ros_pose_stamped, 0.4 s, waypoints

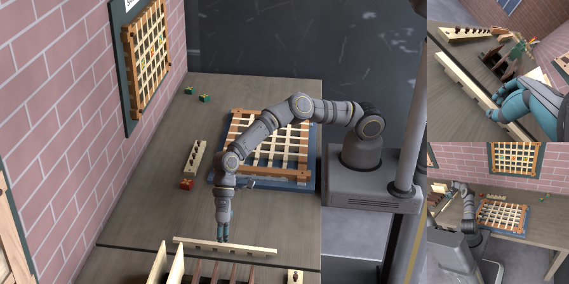R 472 438 33, -1 -1 -100, 2 100 -1, 21, tips 12 23 105, 18 56 106, 4 56 105. Base. Camera 285 1535 1072, 16 -83 -54, -98 -18 -2
pose: {position: {x: 0.4719, y: 0.4382, z: 0.0329}, orientation: {x: -0.008, y: -1.000, z: 0.003, w: 0.004}}
gripper: {position: 0.0208}
thumb: {thumb_x: 0.0125, thumb_y: 0.0225, thumb_z: 0.1048}
index: {index_x: 0.0177, index_y: 0.0556, index_z: 0.1055}
middle: {middle_x: 0.0036, middle_y: 0.0561, middle_z: 0.1054}
base: {forward: 0.0000, left: 0.0000, turn_left: 0.000}

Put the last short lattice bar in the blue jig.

pose: {position: {x: 0.4750, y: 0.4495, z: 0.0298}, orientation: {x: -0.011, y: -1.000, z: 0.001, w: 0.000}}
gripper: {position: 0.0210}
thumb: {thumb_x: 0.0126, thumb_y: 0.0222, thumb_z: 0.1048}
index: {index_x: 0.0177, index_y: 0.0552, index_z: 0.1054}
middle: {middle_x: 0.0036, middle_y: 0.0554, middle_z: 0.1054}
base: {forward: 0.0000, left: -0.0001, turn_left: 0.000}
